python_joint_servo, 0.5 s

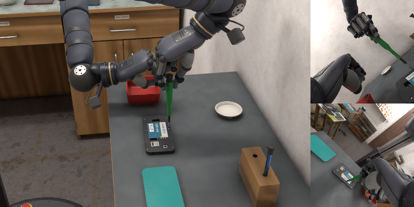R joints 73 6 -103 48 109 -102 -158, 488 -80 1015, -9 10 -99, -95 -31 6, 0, tips 14 38 124, 17 62 125, 7 45 62, -10 43 56, -21 39 53. L joints 20 12 -84 74 -77 -86 106, 482 35 961, 84 21 -49, -51 5 -86, 0, tips 21 -44 81, 17 -48 124, 6 -44 74, -10 -40 66, -23 -38 60. Torso joints 921. Base. Camera 509 -868 1489, -6 83 -56, 100 7 -1
right.servo_j([1.275, 0.106, -1.795, 0.846, 1.907, -1.788, -2.749])
right.gripper.move(0.000)
right.move_thumb(0.014, 0.038, 0.124)
right.move_index(0.017, 0.062, 0.125)
right.move_middle(0.007, 0.045, 0.062)
right.move_ring(-0.010, 0.043, 0.056)
right.move_little(-0.021, 0.039, 0.053)
left.servo_j([0.342, 0.216, -1.474, 1.299, -1.338, -1.503, 1.855])
left.gripper.move(0.000)
left.move_thumb(0.021, -0.044, 0.081)
left.move_index(0.017, -0.048, 0.124)
left.move_middle(0.006, -0.044, 0.074)
left.move_ring(-0.010, -0.040, 0.066)
left.move_little(-0.023, -0.038, 0.060)
torso.move(0.921)
base.move(0.000, 0.000, 0.000)

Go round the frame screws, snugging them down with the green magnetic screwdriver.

right.servo_j([1.245, 0.155, -1.741, 0.846, 1.953, -1.738, -2.604])
right.move_thumb(0.018, 0.059, 0.116)
right.move_index(0.019, 0.042, 0.117)
right.move_ring(-0.011, 0.042, 0.056)
right.move_little(-0.021, 0.039, 0.054)
left.servo_j([0.343, 0.216, -1.473, 1.299, -1.336, -1.501, 1.854])
left.move_index(0.017, -0.048, 0.125)
left.move_middle(0.006, -0.044, 0.075)
